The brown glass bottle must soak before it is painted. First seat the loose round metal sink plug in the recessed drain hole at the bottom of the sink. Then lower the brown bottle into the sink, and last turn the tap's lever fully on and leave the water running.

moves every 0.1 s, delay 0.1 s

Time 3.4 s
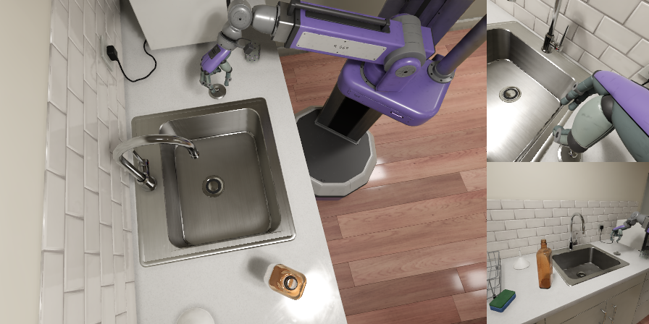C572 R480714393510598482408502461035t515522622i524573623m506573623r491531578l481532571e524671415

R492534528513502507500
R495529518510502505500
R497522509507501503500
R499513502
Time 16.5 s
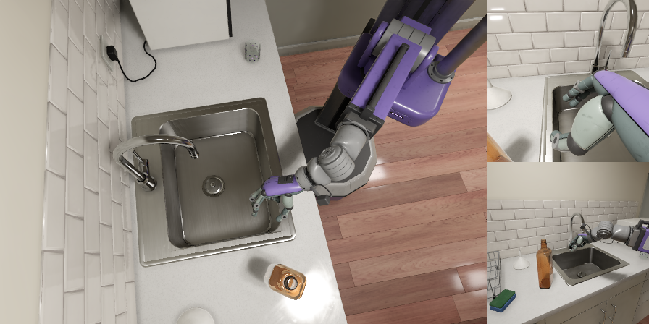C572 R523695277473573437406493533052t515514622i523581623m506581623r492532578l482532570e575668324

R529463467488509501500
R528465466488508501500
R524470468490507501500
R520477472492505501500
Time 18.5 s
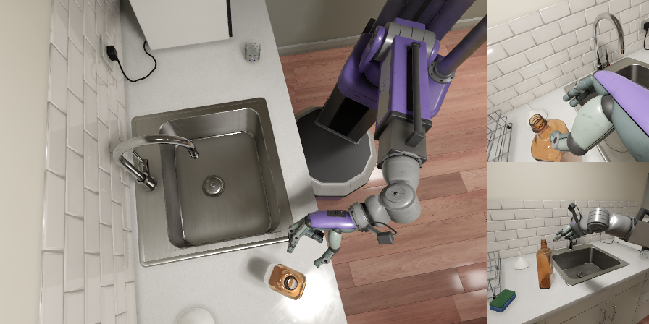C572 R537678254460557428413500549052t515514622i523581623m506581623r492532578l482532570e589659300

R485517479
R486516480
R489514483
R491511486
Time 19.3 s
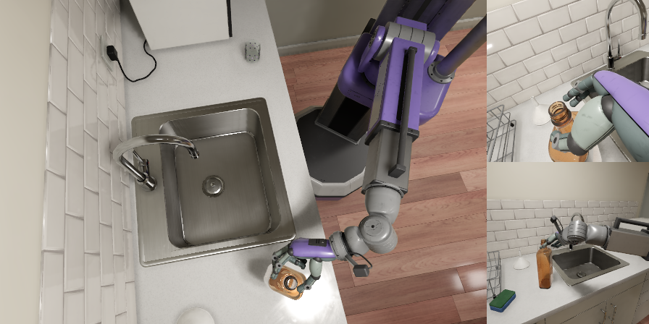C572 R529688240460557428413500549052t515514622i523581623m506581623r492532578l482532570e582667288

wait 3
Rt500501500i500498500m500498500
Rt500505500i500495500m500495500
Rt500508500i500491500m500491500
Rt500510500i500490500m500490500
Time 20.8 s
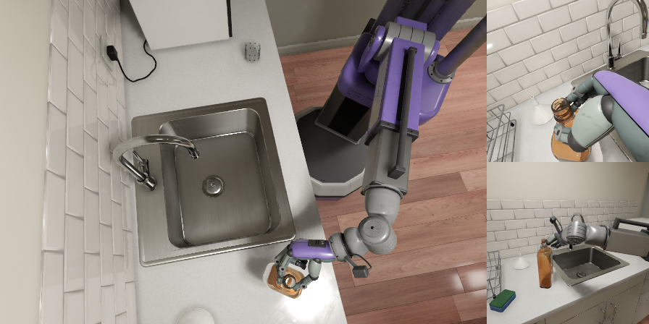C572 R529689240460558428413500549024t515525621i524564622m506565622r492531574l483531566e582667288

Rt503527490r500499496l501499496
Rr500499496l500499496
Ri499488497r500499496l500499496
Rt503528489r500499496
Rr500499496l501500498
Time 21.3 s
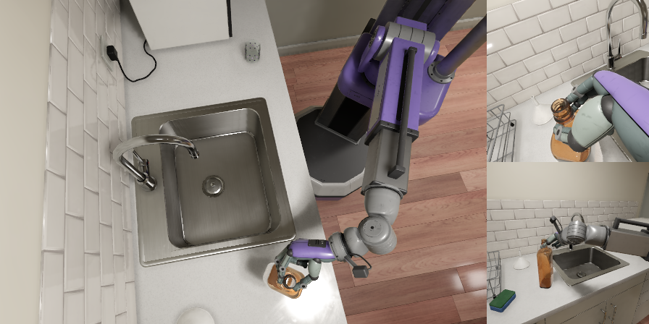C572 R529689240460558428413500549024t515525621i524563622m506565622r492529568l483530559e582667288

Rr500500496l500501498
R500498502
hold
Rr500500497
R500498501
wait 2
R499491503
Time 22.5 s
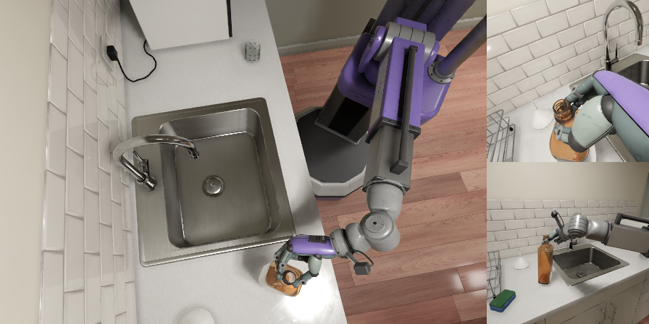C572 R527681245458558430414500551024t514525621i524563622m506565623r492529564l483531556e581660292

R484477546501505500500
R481483552500506500500
R480488553500506500500
R480494554501506500500m500484492
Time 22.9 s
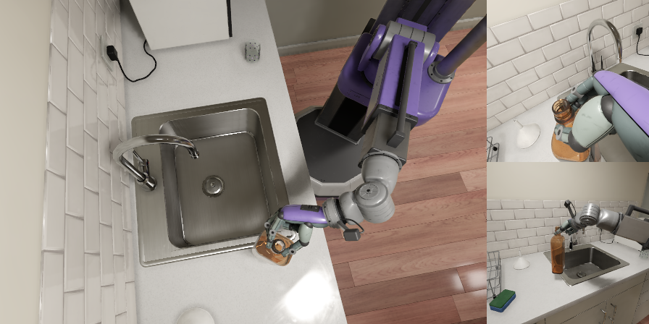C572 R519674265454559434418500557024t514525621i524563622m506565623r492529564l483531556e577654306

R480499553501506500500
R479505553500506500500
R479512551500506500500
R480524545500506500500
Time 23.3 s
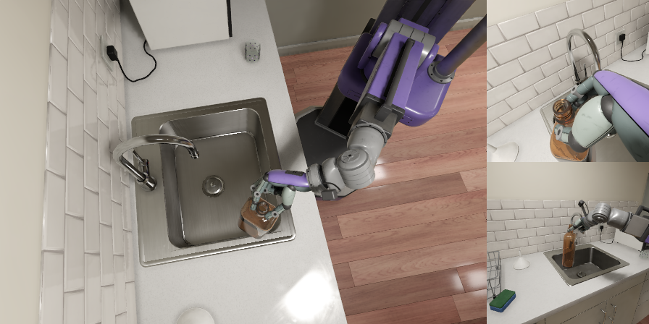C572 R511677286449559438423500563024t514525621i524563622m507565622r492529564l483531556e571657322

R482535536500506501500t506528489m499484493
R486545525500506501500
R491550516500505500500
R495553509500504500500
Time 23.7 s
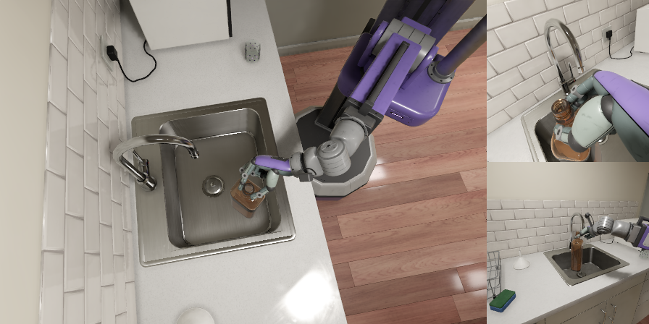C572 R504694297444559441428500569024t515525622i524563622m507565622r492529564l483531556e568672329

R498554505500504500500
R500551503499504500500
R500546502499503500500
R501539502500502500500
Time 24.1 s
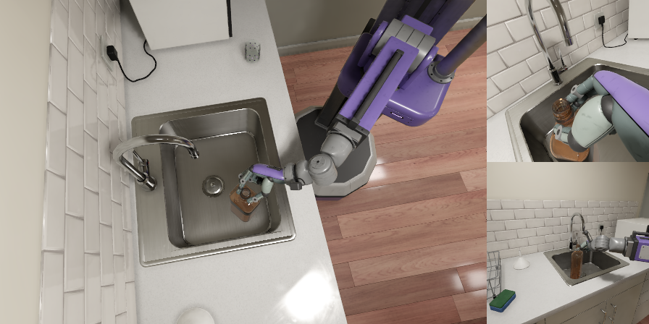C572 R503716298441557444431500572024t515525622i524563622m507565622r492529564l483531556e568690328

R501531501500502500500
R501522501
R500516501
R501510502
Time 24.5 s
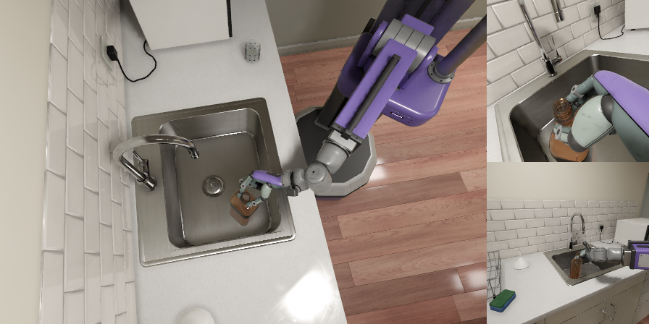C572 R503727298439557445432500574024t515525622i524563622m507565622r492529564l483531556e568699327

R501506502
R501505502
R500504501
R500501501
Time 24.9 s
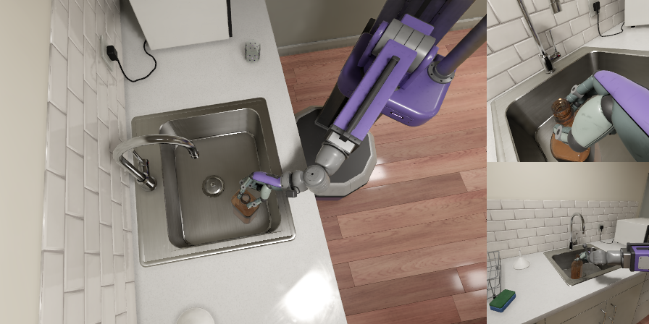C572 R503731298440558445432500574024t515525622i524563622m507565622r492529564l483531556e568701327

hold
hold
R501500501
R500502501
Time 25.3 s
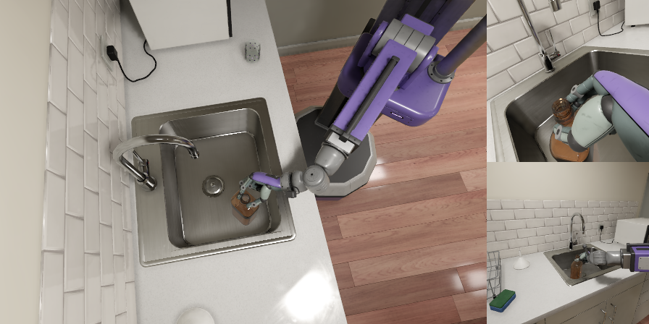C572 R503731298440558445432500574024t516525622i524563622m507565622r492529564l483531556e568701327

R500504501
R500505502
R500498501
hold
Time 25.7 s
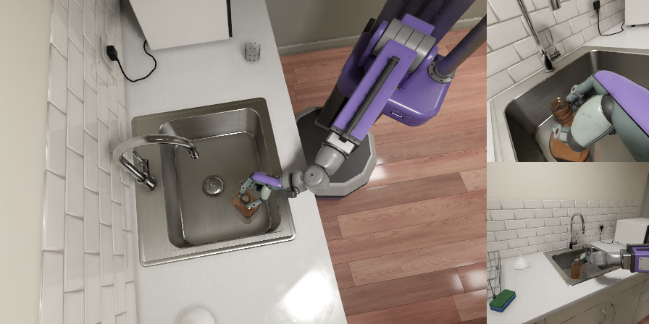C572 R503731298440557445432499574024t517525622i524563622m507564622r492529564l483531556e568702327

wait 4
R500499501t501517495i498493498m499492497r500500499
Rt500502500i500499500m500499500r500500499
Rt500499500i500501500m500501500r499500500
Rr499500500
Rt500500499i500501500m500501500r500500499
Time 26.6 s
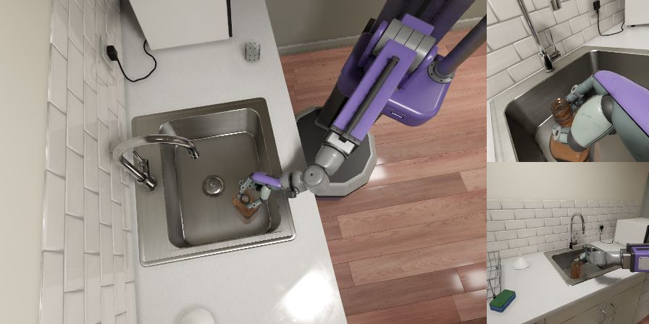C572 R503731298440558445432500574028t516522622i524565623m507566622r492529565l483531557e568702327

Ri500501500m500501500r500500499
Rt500496500i500504500m500504500
Rt500494500i500509500m500508500r500501505l500500506
Rt499496500r500501506l500500505
Rt499500500i500506500l500501509
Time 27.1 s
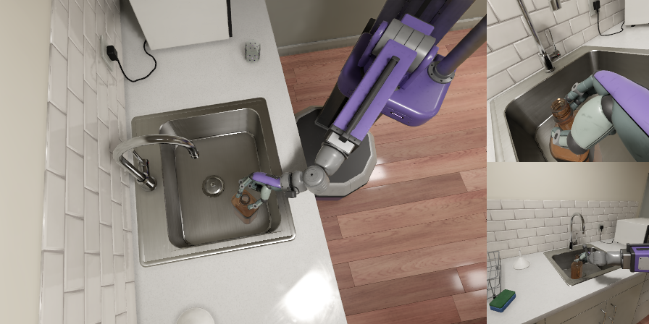C572 R503731298440558445432500574040t516518622i524572623m507573622r492529569l483531560e568702327

Rr499500503l500500504
Rr499501503l500500506
Rm500501500r499501503l500500505
Rr500501503
Rr500501503
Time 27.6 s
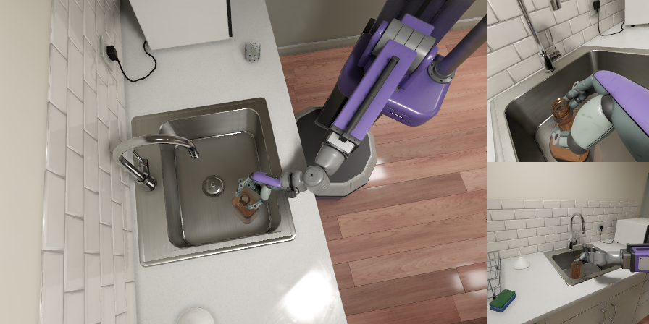C572 R503731298440558445432500574041t515519622i524575623m507575622r491531576l482531568e568702327

Rr500501503l500501502
hold
Rr500500501l500501502
R500500500
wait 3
R506494505500503499500t500496500i500505500m500504500
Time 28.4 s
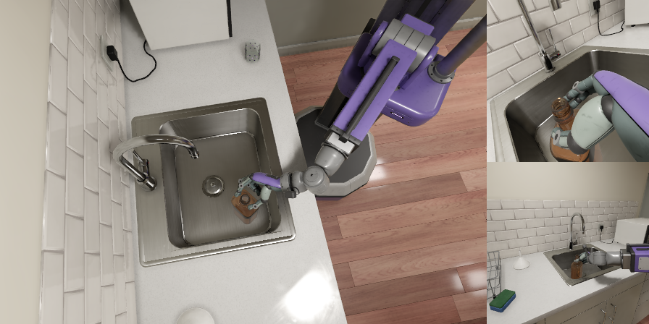C572 R503731298440558445432500574041t515519622i524575623m507576622r491532579l482532570e568702327

R512486509501506497500m500505500
R518473513503509494500
R516463517504512492500i500502500
R501459525504513492500
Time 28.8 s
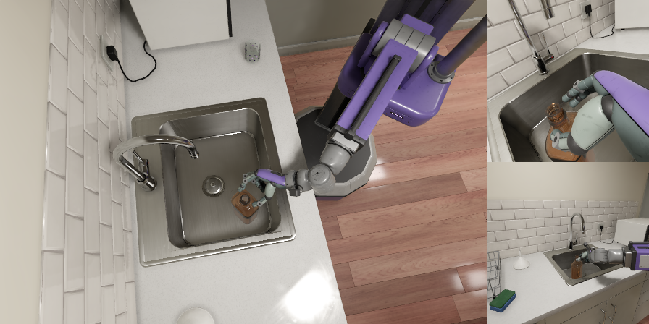C572 R508724302438562452440501580050t515515622i524580623m507580622r491532579l482532570e572691326

R483463531503513492500
R468474537503511492500
R462484540502508493500
R459491540501505495500
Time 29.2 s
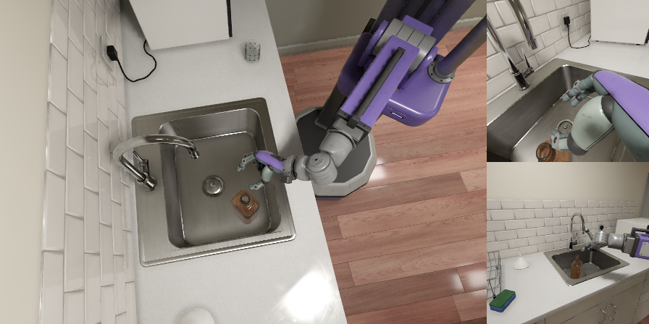C572 R501712315439571465454504589050t515515622i524580623m507580622r491531579l482532570e560679330

R456494539500503496500
R454498536500500497500
R450499534499496499500
R448500529498492501500
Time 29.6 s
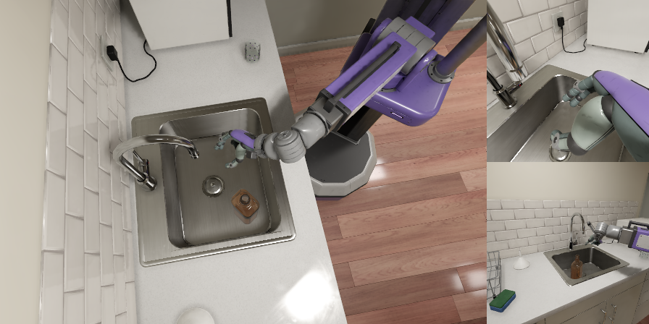C572 R483710330443575466456506589050t515515622i524580623m507580622r491531579l482532570e543676341

R446501525497489502500
R445502520496486504500
R445503516495484505500
R447503511495482506500
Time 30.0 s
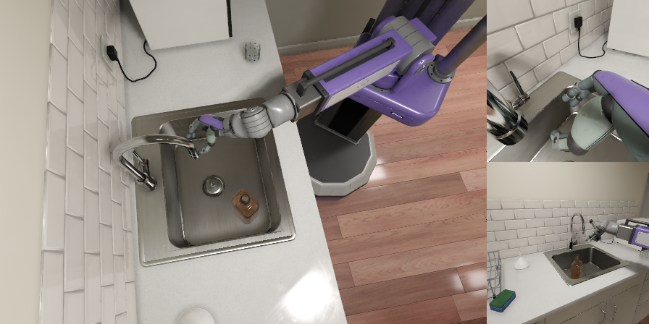C572 R461711339448572454441509580050t515515622i524580623m507580622r491531579l482532570e525678355

R450503508495481506500
R454503506495481507500
R456503504495482507500
R458503502495482507500
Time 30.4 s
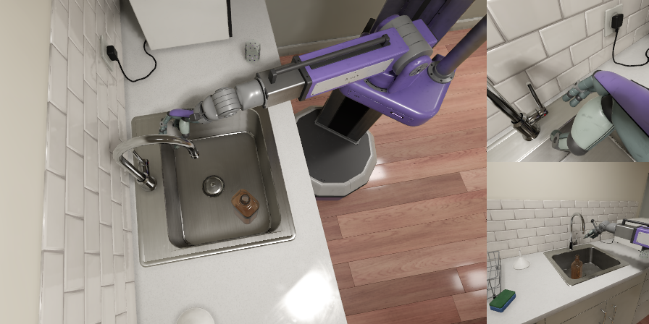C572 R441712341457564437422509562050t515515622i524580623m507581622r491531579l482532570e507682368

R460503500496482507500
R463503499496483507500
R467502497496484507500
R473501495496486506500
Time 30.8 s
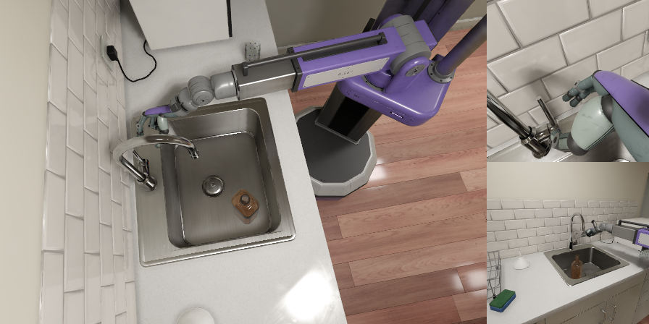C572 R425713341469557424409504540050t515515622i524580623m507581622r491531579l482532570e490687376

R478501493497489505500
R486501485498493503500
R494500478499496502500
R503500473
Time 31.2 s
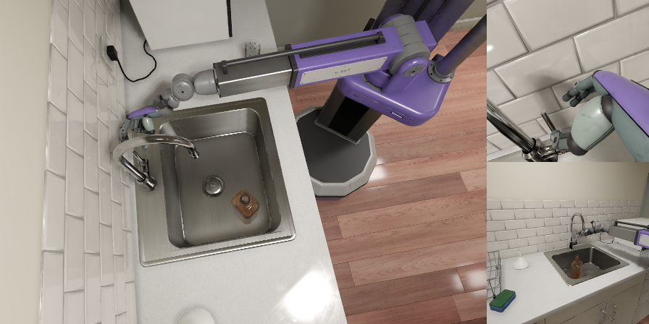C572 R417714336477553418404500527050t515515622i524580623m507581622r491531579l482532570e481690376

R508499473500499501500
R510499479
R509499487
R506499494
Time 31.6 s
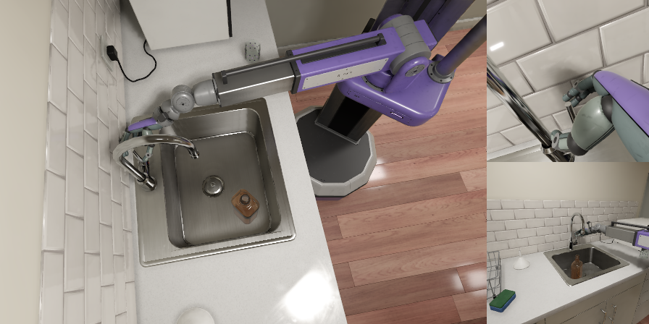C572 R420714326478553418403499526050t515515622i524580623m507581622r491531579l482532570e483690369

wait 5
R501499500
hold
hold
R508499500
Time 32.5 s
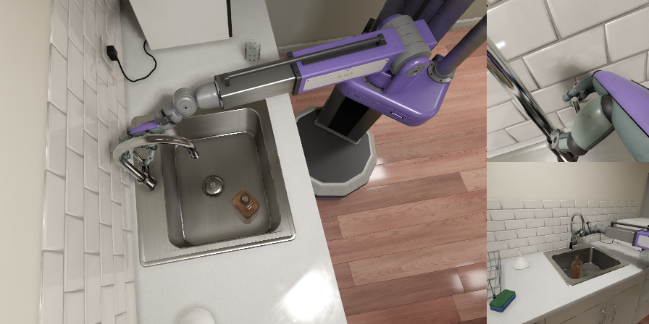C572 R421714325478553418403499526050t515515622i524580623m507581622r491531579l482532570e484690368

R515499501
R520500503499500502500
R522502504499500504500
R524504504499500505500i499498500
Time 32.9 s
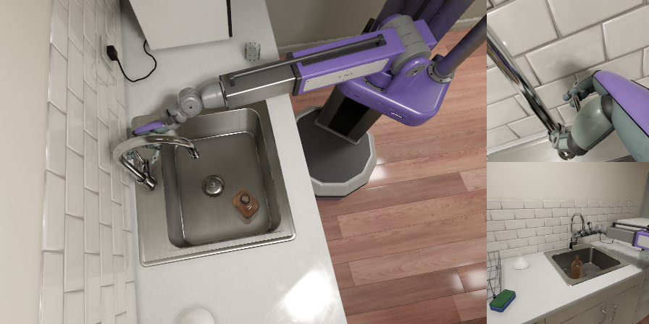C572 R426714326477552418403498526052t515515622i524582623m507581622r491531579l482532570e491692369

R524506504499500505500m499499500
R522509504499500505500i499498500m499497500
R520510503499500504500
R515510503499500503500m499494500
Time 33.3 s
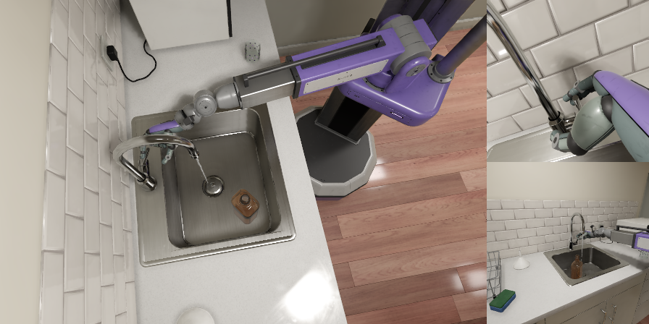C572 R435717327473549417404491526052t515515622i523580623m507584623r491531579l482532570e501697371

R511508502500500502500
R506505501500500501500i501500500m498493500
hold
Rm497488499
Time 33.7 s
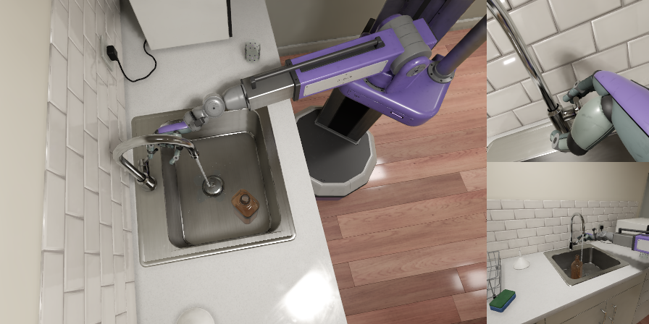C572 R438719328471548417404488526054t515515622i524580623m508588624r491531579l482532570e503699372

Rm496486498
Rm496485498
R499499501m496483498
R495494502500501498500m496482497
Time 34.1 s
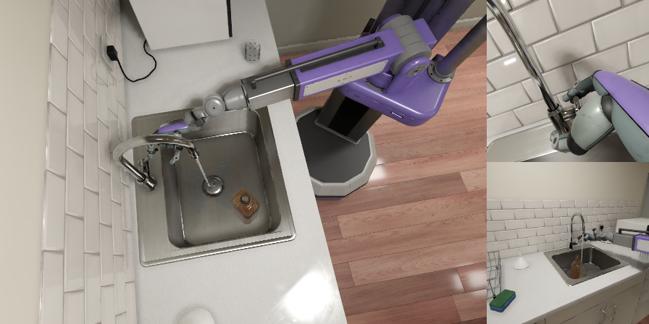C572 R438719328471548417404487526054t515515622i524580623m508587624r491531579l482532570e503699372

R492488511500503496500m496483497
R494482525500506494500m498486497
R501479536501508493500
R512478540501509493500m500498499
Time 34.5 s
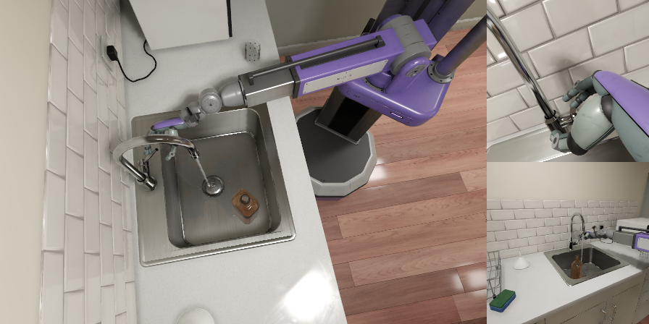C572 R436714334470550419405493530045t515515622i524580623m504571621r491531579l482532570e502692376

R519479536501508494500m502509501
R521482530501507495500m502511502
R518486521501505496500
R514490514501503497500
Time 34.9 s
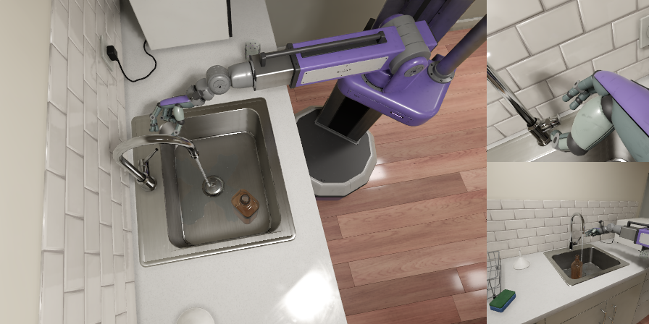C572 R442707348466553423408500540049t516515622i524580623m506578622r491531579l482532570e511683383

R508494508
Rm500501500
hold
hold
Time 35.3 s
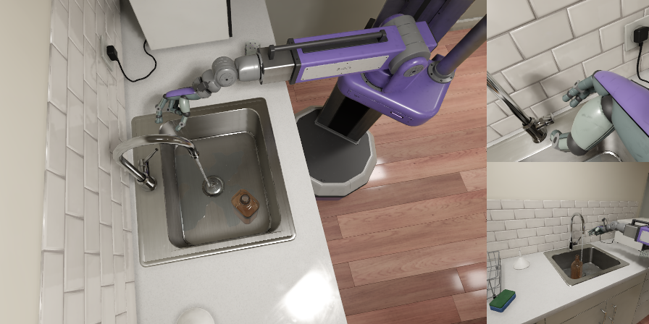C572 R445705351466555424409501542050t515515622i524580623m506580623r491531579l482532570e513681385

hold
hold
hold
hold
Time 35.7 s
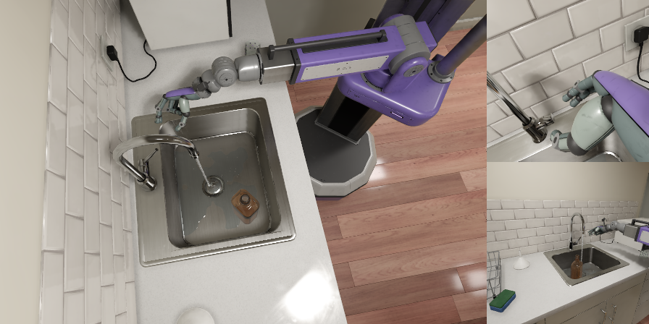C572 R445705351466555424409501542050t515515622i524580623m506581623r491531579l482532570e513681385

hold
hold
hold
hold
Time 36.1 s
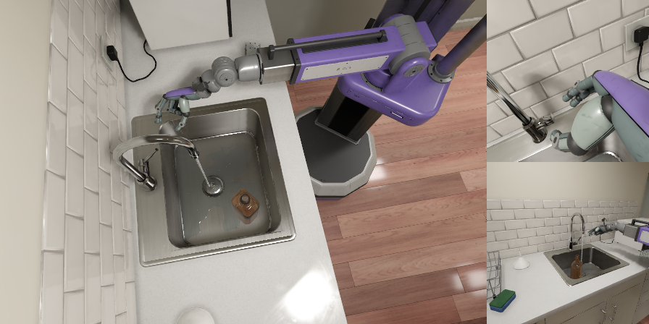C572 R445705351466555424409501542050t515515622i524580623m506581623r491531579l482532570e513681385

hold
hold
hold
hold
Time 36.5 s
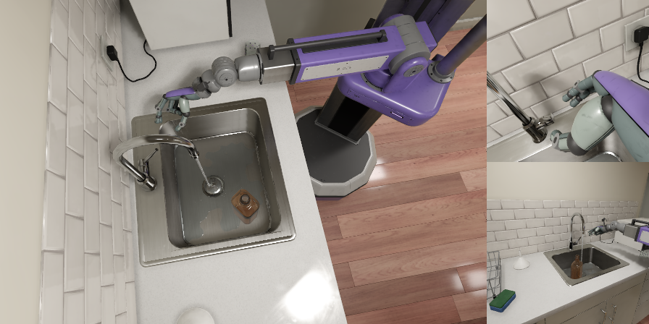C572 R445705351466555424409501542050t515515622i524580623m506581623r491531579l482532570e513681385

hold
hold
hold
hold
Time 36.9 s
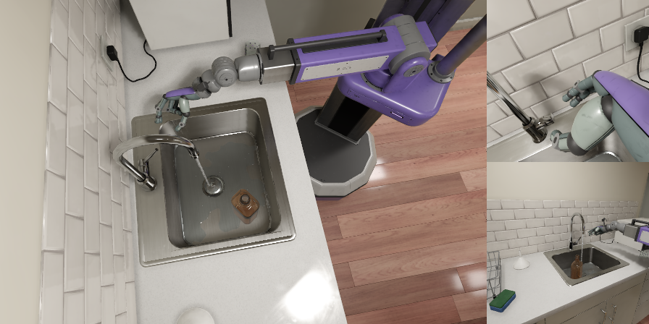C572 R445705351466555424409501542050t515515622i524580623m506581623r491531579l482532570e513681385

done
